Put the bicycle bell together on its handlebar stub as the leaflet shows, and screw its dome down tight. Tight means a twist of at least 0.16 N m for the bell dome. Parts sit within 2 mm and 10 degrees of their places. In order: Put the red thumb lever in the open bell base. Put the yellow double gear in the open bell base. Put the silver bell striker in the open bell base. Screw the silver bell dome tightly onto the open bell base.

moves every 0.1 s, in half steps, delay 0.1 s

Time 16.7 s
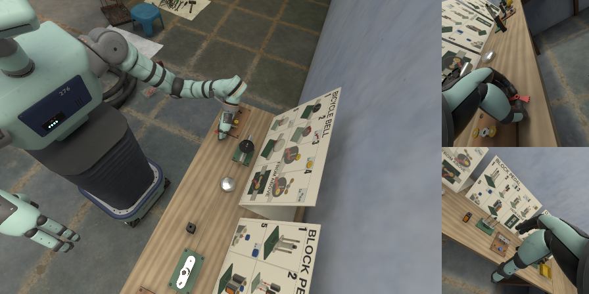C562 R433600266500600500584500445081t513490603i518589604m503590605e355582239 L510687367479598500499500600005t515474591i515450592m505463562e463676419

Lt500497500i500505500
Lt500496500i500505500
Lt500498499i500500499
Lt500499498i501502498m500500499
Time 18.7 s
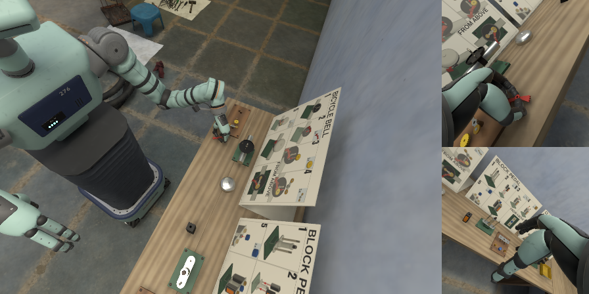C562 R433600266500600500584500445081t513490603i518589604m503590605e355582239 L509686361485598485429500570000t515472590i516455591m505463557e448688409

L496500496500480500500t500499500i500501500
Lt500501500i500499500
Lt500502500i500498500
L500496502500500500500t500502500i500498500
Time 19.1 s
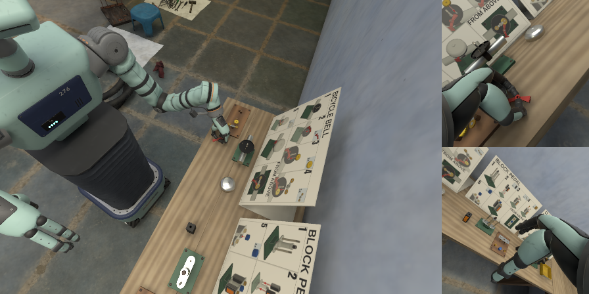C562 R433600266500600500584500445081t513490603i518589604m503590605e355582239 L509687360487598484421500561002t515473591i516454592m505463557e446688408

L500486502t500503500i500497500
L500476502498504500500t500505500i499493500m500500501
L504472504496514504500t499506501i498490500m500500503
L509474509493524507500t500503500i499492500m500500504
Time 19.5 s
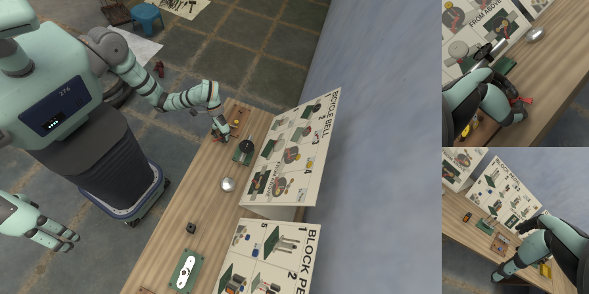C562 R433600266500600500584500445081t513490603i518589604m503590605e355582239 L510684360486598483422500563008t515477591i515449592m505463558e449687409

L515482513491528509500
L519490516489528507500m500500502e532480507
L511496511494516504500
L502496504498504502500m500500501
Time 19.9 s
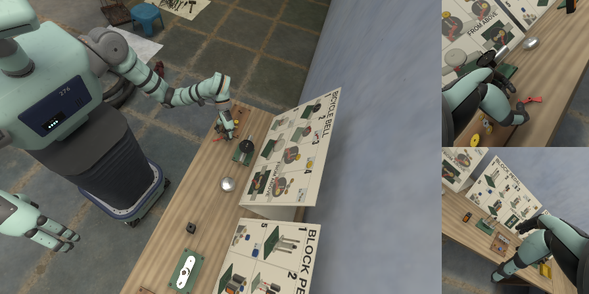C562 R433600266500600500584500445081t513490603i518589604m503590605e355582239 L513681362477595481436500577013t515479591i514443592m505463562e455683411

L498496500
L498496500
L498498500
L498504500500504500500
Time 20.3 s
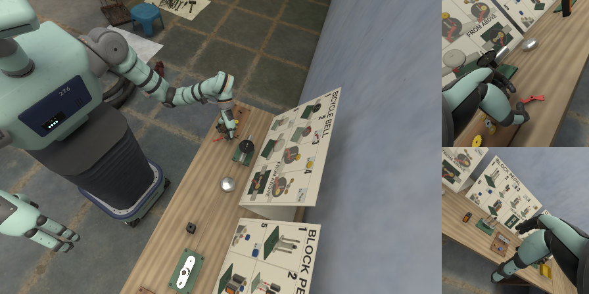C562 R433600266500600500584500445081t513490603i518589604m503590605e355582239 L513681362476595480437500577013t515479591i515443592m505463562e456683411

L496512498498506498500
L496514498498506498500
L498514500500506498500
L498516500500506500500
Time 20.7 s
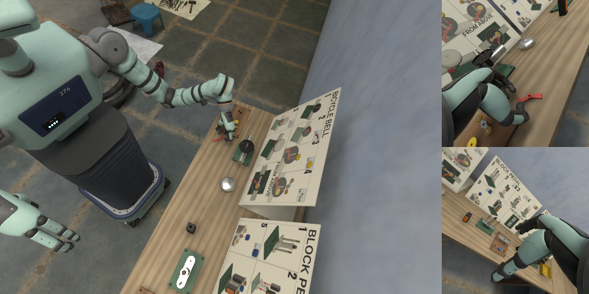C562 R433600266500600500584500445081t513490603i518589604m503590605e355582239 L513684362476595481440501580013t515479591i515443592m505463562e454684410

L498514500500506500500t500497500i500503500
L498506502500506498500t500495500i500505500
Li500505500
Li501505500
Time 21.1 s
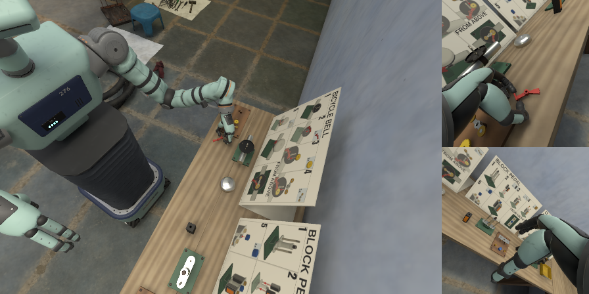C562 R433600266500600500584500445081t513490603i518589604m503590605e355582239 L513687362476595482443502582009t515476591i515446592m505463562e453684410

L500498500500498500500t500498500i501505500
Li501505500
Lt500502499i500501499
Lt500499499i500502498m500500499
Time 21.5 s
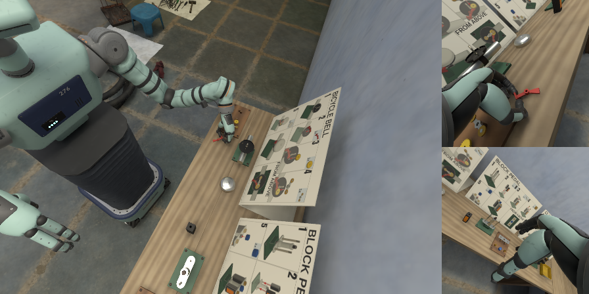C562 R433600266500600500584500445081t513490603i518589604m503590605e355582239 L513687362476595482443502582005t515474591i515450592m505463562e453684410

L498498502m500500497
Lt500497499i500503499
Lm500500497
L498494502m500500497
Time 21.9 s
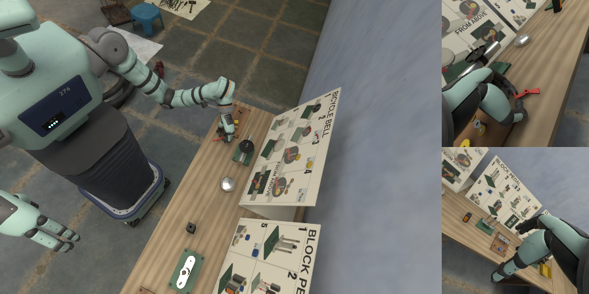C562 R433600266500600500584500445081t513490603i518589604m503590605e355582239 L513687362476595482443502582005t515474590i515451591m505463559e453684410

L498486500
L498478500e510494495
L498470502
L500464500498488500500
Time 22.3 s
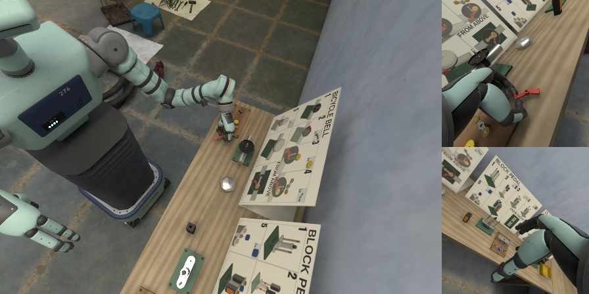C562 R433600266500600500584500445081t513490603i518589604m503590605e355582239 L513683362476595482443502582004t515474590i515451592m505463557e455683411

L504464498498464500500
L504466496498448502500e489506483
L504466496498444502500e490508475
L506466494498444500500e492506473
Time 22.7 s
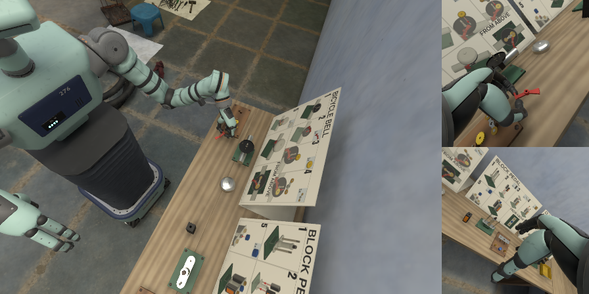C562 R433600266500600500584500445081t513490603i518589604m503590605e355582239 L514676361483595474419502558004t515474590i515451592m505463557e454684408

L507470493500444500500e496502470
L509470491500444500500e499498464
L509468491498444500500t500497500i500503499e501496458
L509470491498444500500m500500499e502494452
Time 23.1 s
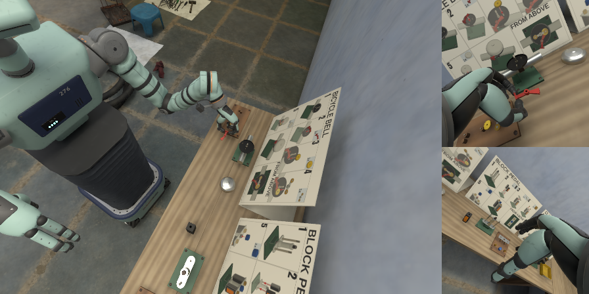C562 R433600266500600500584500445081t513490603i518589604m503590605e355582239 L517670359495595468402501519004t515474590i515451592m505463557e453684401

L513472489500444500500t500497499e509488461
L515476485500444500500e517484467
L515480483500444500500e518482469
L517484483500444500500e519478465
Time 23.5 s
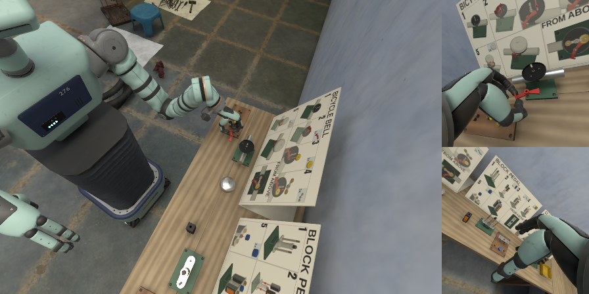C562 R433600266500600500584500445081t513490603i518589604m503590605e355582239 L521665355509595469403501476004t515474590i515451592m505463556e456681392

L521486484500444500500e514476453
L522490482500444500500e507476442
L520492480498446500500e505474440
L515494485500458498500
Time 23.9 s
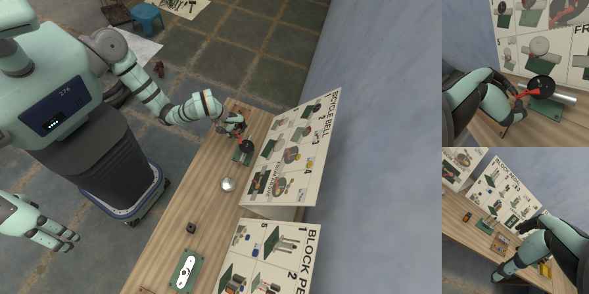C562 R433600266500600500584500445081t513490603i518589604m503590605e355582239 L526663351520595474422500438004t515474590i515451592m505463556e458675380

L507498493500480498500
L500498500
L498496504500500500500
Lt500498500
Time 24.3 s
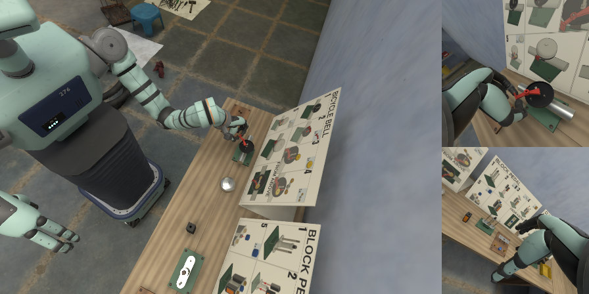C562 R433600266500600500584500445081t513490603i518589604m503590605e355582239 L527663350523594477428501431004t515474590i515451592m505463556e458674377

hold
Lm500500501
L500498502
hold
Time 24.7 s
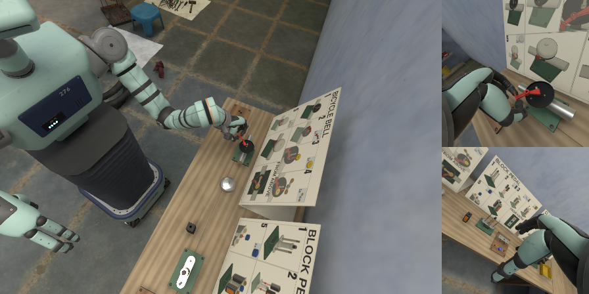C562 R433600266500600500584500445081t513490603i518589604m503590605e355582239 L527663350523595477428501431005t515474591i515451592m505463557e458674377

L500498504
hold
L500498502
hold
L498498502
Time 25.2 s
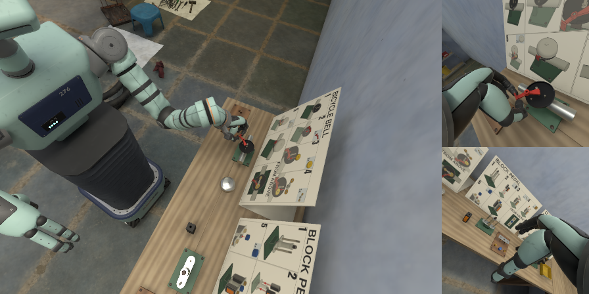C562 R433600266500600500584500445081t513490603i518589604m503590605e355582239 L528664351523595477427501431005t515474591i515451592m506463557e458674378

L498506502500498500500
L498514500500496500500
L498516500500496500500
L500516500500496500500
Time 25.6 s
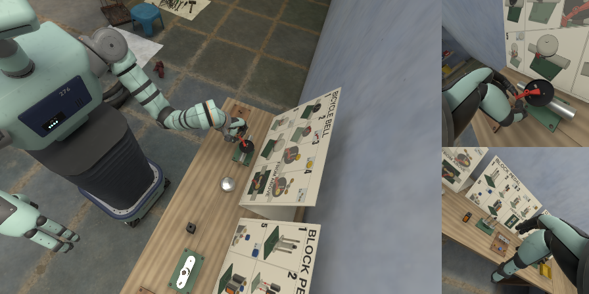C562 R433600266500600500584500445081t513490603i518589604m503590605e355582239 L527667350523595477429501429005t515474591i515451592m506463557e457675378

L500514502
L500512504
L498506504
L496500504
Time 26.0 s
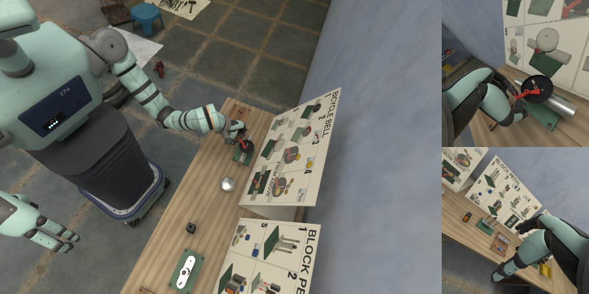C562 R433600266500600500584500445081t513490603i518589604m503590605e355582239 L528670351524595478430501429005t515474591i515451592m505463557e456677380

L496498500
hold
L500496498
L502496500
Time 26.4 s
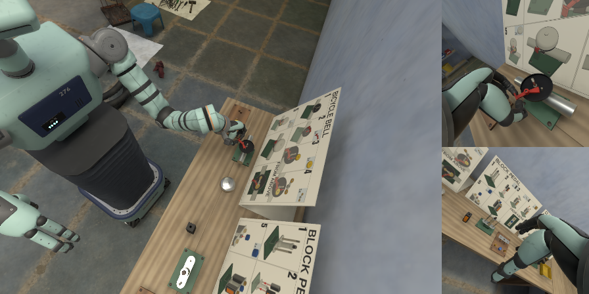C562 R433600266500600500584500445081t513490603i518589604m503590605e355582239 L527670350524595478430501429005t515474591i515451592m506463557e456676380

L502498502
L502498504
L500498504
L498500502
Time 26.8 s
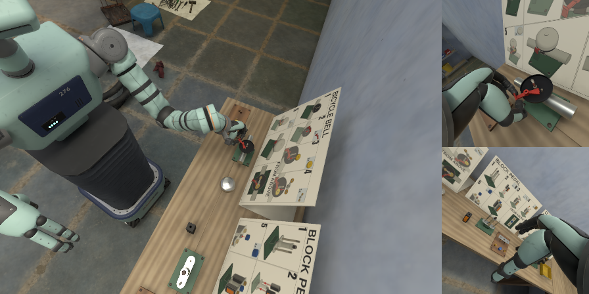C562 R433600266500600500584500445081t513490603i518589604m503590605e355582239 L528670350524595478430501429005t514474591i515451592m506463557e456676380

hold
hold
L498496502
Lt501497498
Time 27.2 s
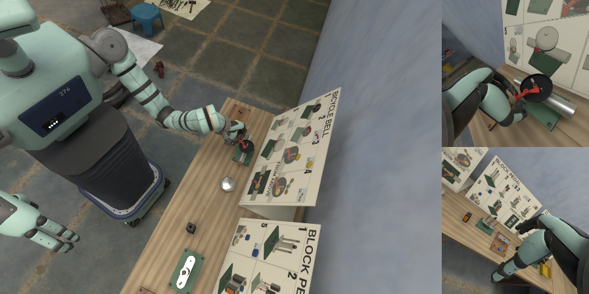C562 R433600266500600500584500445081t513490603i518589604m503590605e355582239 L528670350524595478430501429005t514474591i515451592m506463557e456677380

hold
hold
Lt500499500i500501500
L498498502500502500500t500500501i500501500
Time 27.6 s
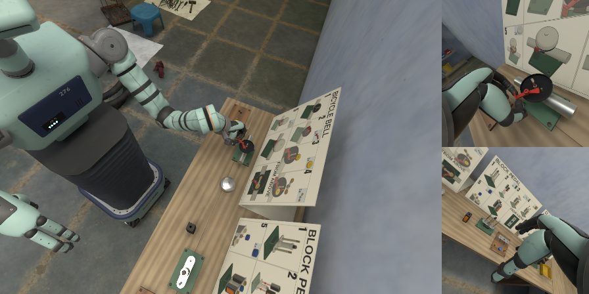C562 R433600266500600500584500445081t513490603i518589604m503590605e355582239 L528670350524595478430501429004t515474590i515451592m506463557e456677380

Lt500501501i500499500
L500494502t500502500i500498499
L500482502498498500500t500503500i500497500
L498472502t499504500i499497500
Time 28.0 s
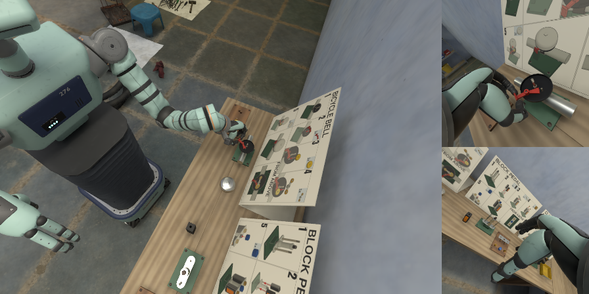C562 R433600266500600500584500445081t513490603i518589604m503590605e355582239 L528669350524594477430500429008t515476591i515449592m505463557e456676379

L498466502t499504500i499494500m500500502e511484487
L498466504502502500500t499500500i500496500m500500504
L500480522506516502500t500501500i500495500
L501492540510532503500i500497500m500500503
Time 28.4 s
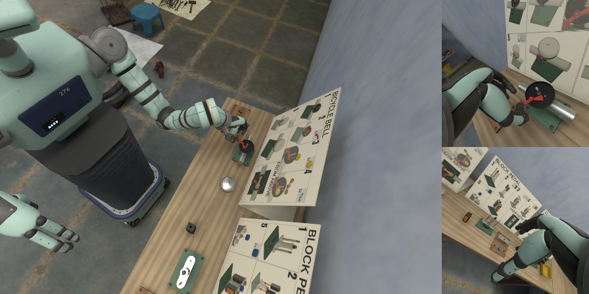C562 R433600266500600500584500445081t513490603i518589604m503590605e355582239 L527663352522595478426501433013t514479591i515444592m505463560e458674378

L504500554514540503500
L503504562516546505500e518514578
L503510562516548505500m500500501e517512586
L503516560516548505500e511510589
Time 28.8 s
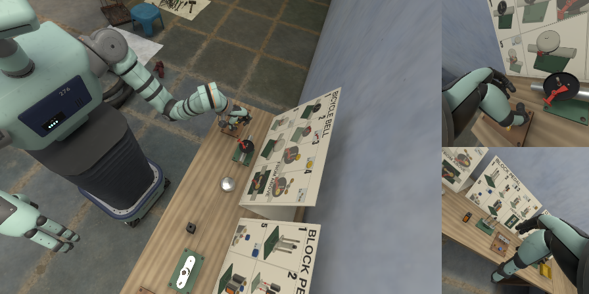C562 R433600266500600500584500445081t513490603i518589604m503590605e355582239 L528665364512598483408505461015t514480591i514442592m505463562e461677394

L502522556516548505500e507506593
L502528550516548505500
L502536546514548505500
L501540542513548507500
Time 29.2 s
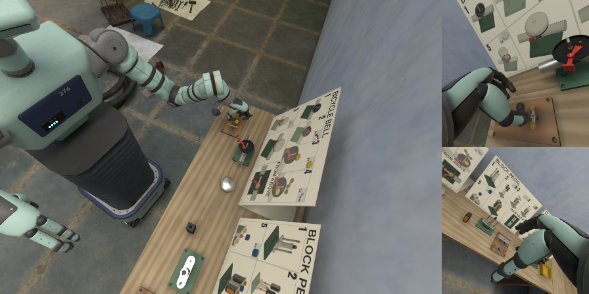C562 R433600266500600500584500445081t513490603i518589604m503590605e355582239 L528672376504600492400504498015t514480591i514442592m505463562e461678414

L501538534514542505500
L500532526510534503500
L499518516506520502500
hold
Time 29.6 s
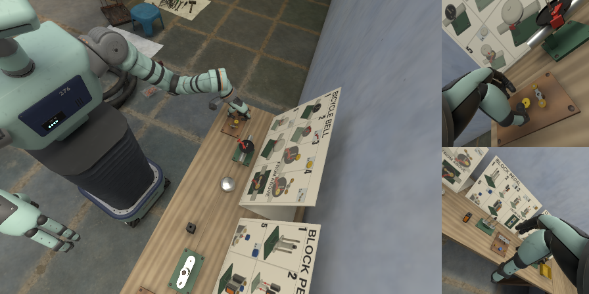C562 R433600266500600500584500445081t513490603i518589604m503590605e355582239 L529679382500600500403500523015t514480591i514442592m505463562e459677426

hold
hold
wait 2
L498496498
hold
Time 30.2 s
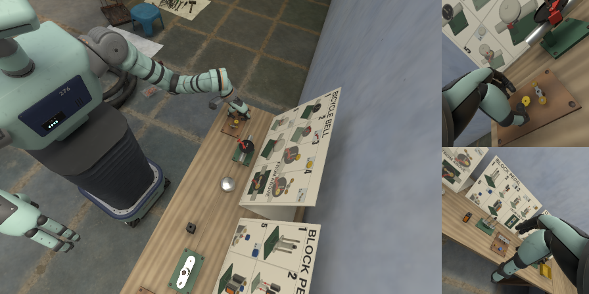C562 R433600266500600500584500445081t513490603i518589604m503590605e355582239 L529679382500600500403500523015t514480591i514442592m505463562e460677425

hold
hold
L496506502
L496514502
L498514502
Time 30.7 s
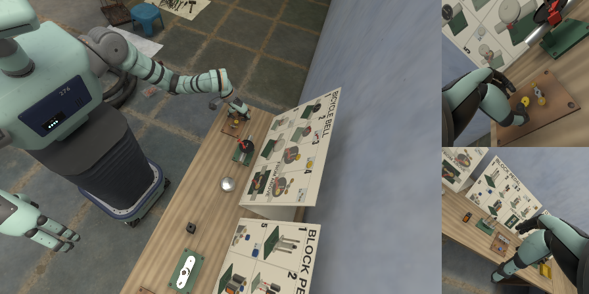C562 R433600266500600500584500445081t513490603i518589604m503590605e355582239 L528680382500600500403500523015t514480591i514442592m505463562e459678426

L498514502
L498516502
L498514502
L498508500
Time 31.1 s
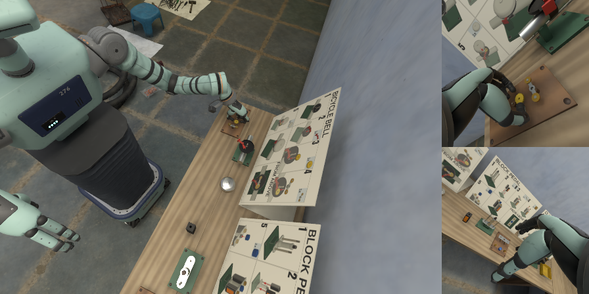C562 R433600266500600500584500445081t513490603i518589604m503590605e355582239 L528684382500600500403500523015t514480591i514442592m505463562e457679427

hold
hold
Lt500497500i500503500
Lt500495500i500505500
hold
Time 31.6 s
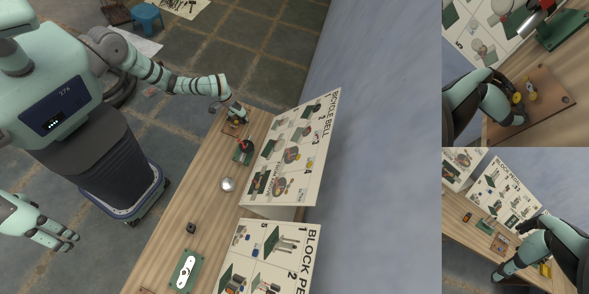C562 R433600266500600500584500445081t513490603i518589604m503590605e355582239 L528685382500600500403500523013t514479591i514443591m505463562e457679427

Li500505500
Li500505500
Lt500498499
L498498502t500501499i500501500
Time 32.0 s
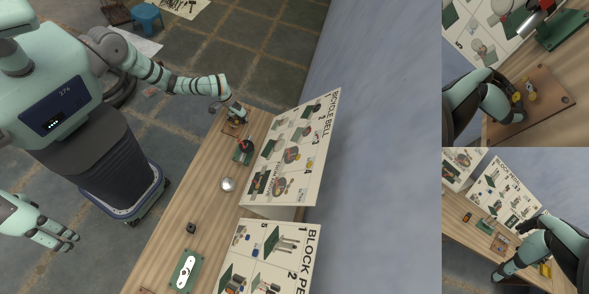C562 R433600266500600500584500445081t513490603i518589604m503590605e355582239 L528685382500600500403500523007t514475591i515448592m505463562e457679427

Lt500499499i500501499m500500498
L498496502m500500497
L498486502t501497499i501503499
L498474500m500500497
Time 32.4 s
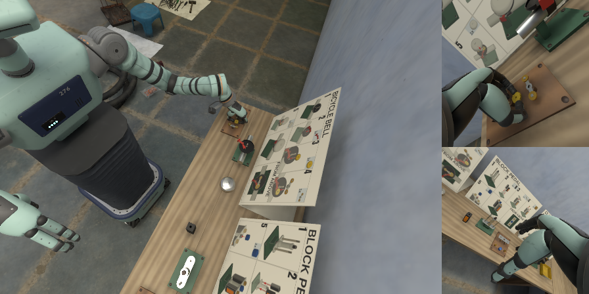C562 R433600266500600500584500445081t513490603i518589604m503590605e355582239 L528685382500600500403500523007t514475590i515449591m506463560e457679427

L498468500m500500497
L498468500t500497499i500503499
L498478502m500500498
hold
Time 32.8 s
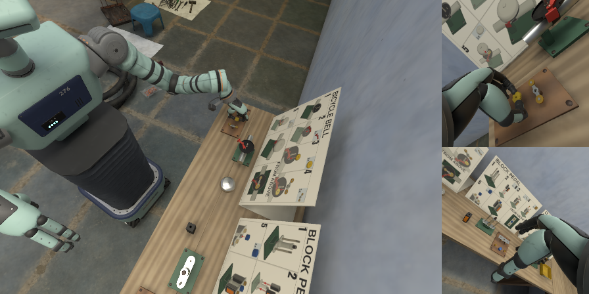C562 R433600266500600500584500445081t513490603i518589604m503590605e355582239 L528679382500600500403500523006t515475590i515449591m506463557e459677426

hold
L498496500
L498492498
L498476494
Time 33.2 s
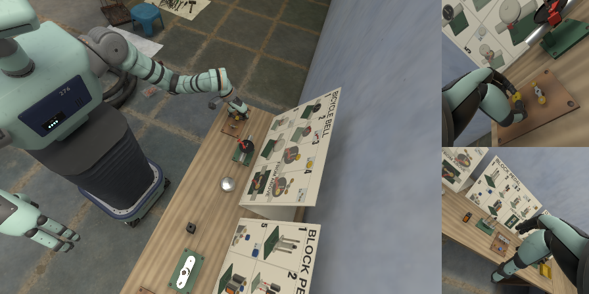C562 R433600266500600500584500445081t513490603i518589604m503590605e355582239 L528678382500600500403500523006t514475590i515449591m506463556e460677425

L499456488502500498500
L502440472
L504432454502500498500
L505438434
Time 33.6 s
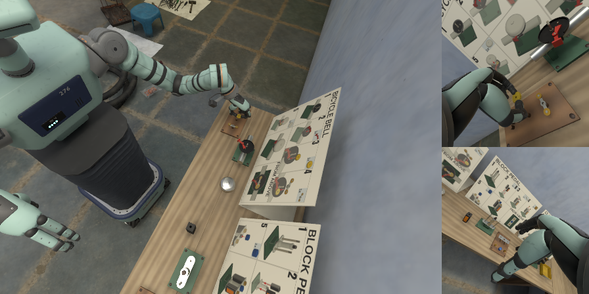C562 R433600266500600500584500445081t513490603i518589604m503590605e355582239 L529667376501600501403500523006t514475590i515449591m506463556e467673418

L506450420502500498500
L507462410504500498500
L507476406502500498500
L507488410502500496500
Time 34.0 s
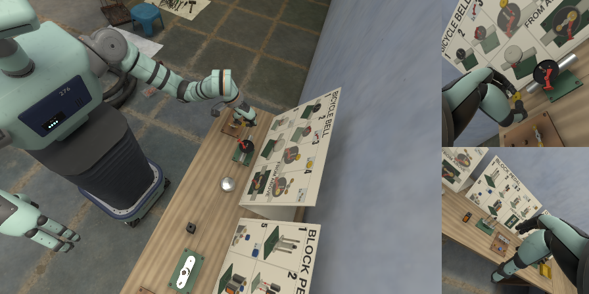C562 R433600266500600500584500445081t513490603i518589604m503590605e355582239 L531659356501600504403500523006t514475590i515449591m506463556e474665402

L506500420
L505512438
L503518458500500498500
L500510480
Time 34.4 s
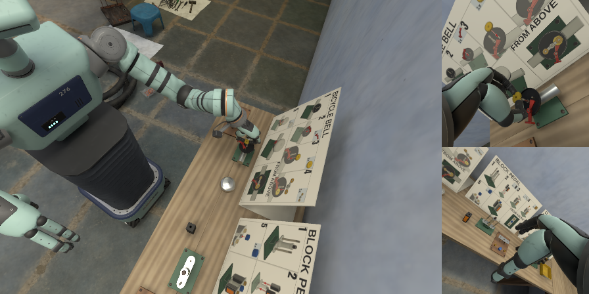C562 R433600266500600500584500445081t513490603i518589604m503590605e355582239 L533662342503600506403501523006t514475590i515449591m506463556e476662394

L498502496
hold
hold
hold
hold
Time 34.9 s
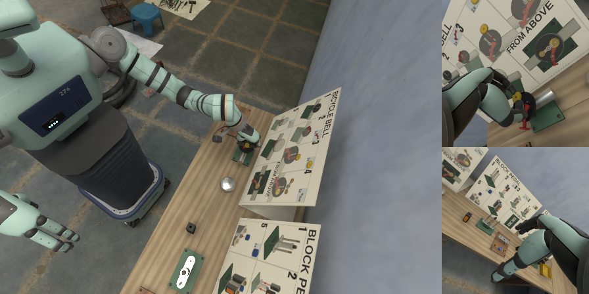C562 R433600266500600500584500445081t513490603i518589604m503590605e355582239 L533662341503600506403502523006t514475590i515449591m506463556e476662394

hold
L498498504
hold
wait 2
L498506502
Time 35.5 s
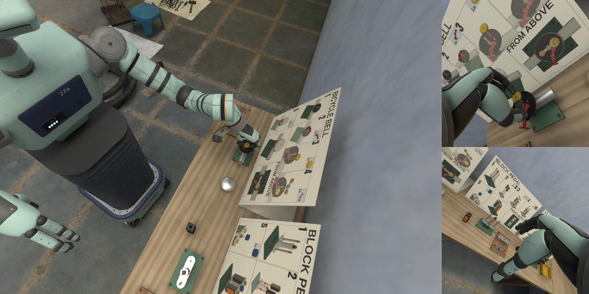C562 R433600266500600500584500445081t513490603i518589604m503590605e355582239 L533662341503600505403502523006t514475590i515449591m506463556e476662395

L498514502
L498518502
L500518502500500502500
L500514504
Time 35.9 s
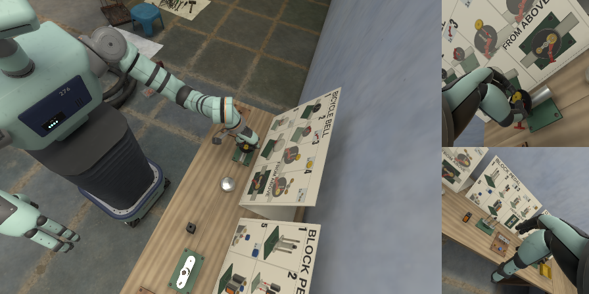C562 R433600266500600500584500445081t513490603i518589604m503590605e355582239 L533667341502600506403501523006t514475590i515449591m506463556e475664396

L498508502
L498504502
hold
L498498502
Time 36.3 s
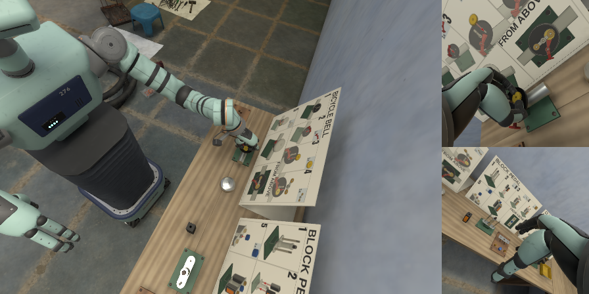C562 R433600266500600500584500445081t513490603i518589604m503590605e355582239 L533669342502600506403501523006t514475590i515449591m506463556e474664397

hold
hold
L498496500500502500500t501498500
Lt500499500i500501500
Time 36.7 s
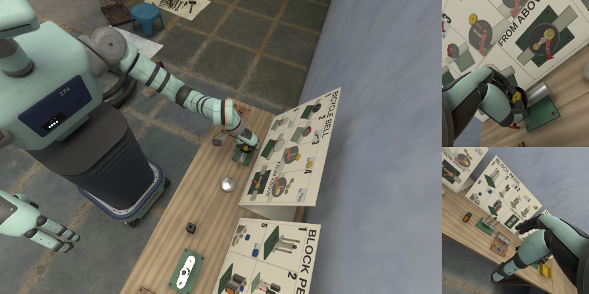C562 R433600266500600500584500445081t513490603i518589604m503590605e355582239 L533669341502600506403501524006t514475590i515449591m506463556e474664397

Lt500501500i500499500
L498496502t500501500i500498500
L498484502t500502500i500498500
L498470502t500503500i500498500
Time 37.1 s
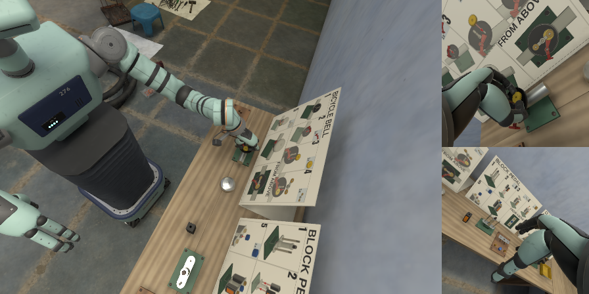C562 R433600266500600500584500445081t513490603i518589604m503590605e355582239 L533668341502600506403501524008t514476591i515447592m506463556e475664397

L498464502t499505500i499494500m500500501
L498468506t499502500i499497500m500500503
L492480519498502500500t499506500i499492500m500500505
L487492539498506500500t498510501i499489500
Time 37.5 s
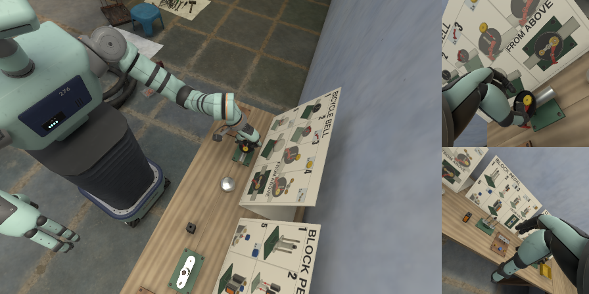C562 R433600266500600500584500445081t513490603i518589604m503590605e355582239 L532662343502600505403501525015t514480591i514442592m506464559e475663395

L481498559498510500500t499512503i498486503m500500503
L478504572498512502500t499510502
L478512580498514504500t500505502e482526571
L477520582498516504500i500498500
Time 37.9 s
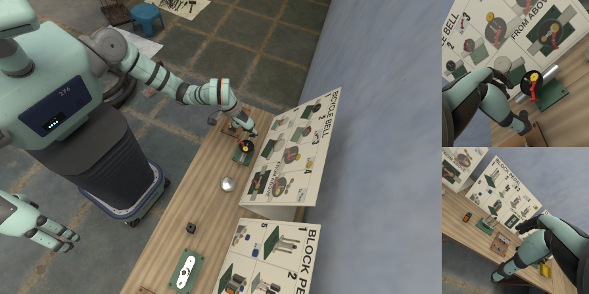C562 R433600266500600500584500445081t513490603i518589604m503590605e355582239 L528663358502600503406501533034t512493593i512429595m506464562e472669408

L478528576498514502500
L479534565498512502500
L484532549498510504500
L489526535498508502500
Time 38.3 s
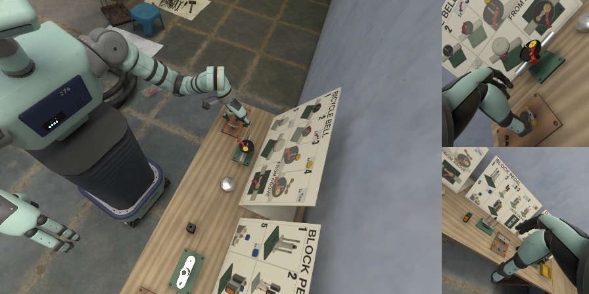C562 R433600266500600500584500445081t513490603i518589604m503590605e355582239 L524671372501600500409501542035t512493594i512428594m506464562e464674422

L494514520
Lm500500501
hold
hold
Lt500501500i500499501
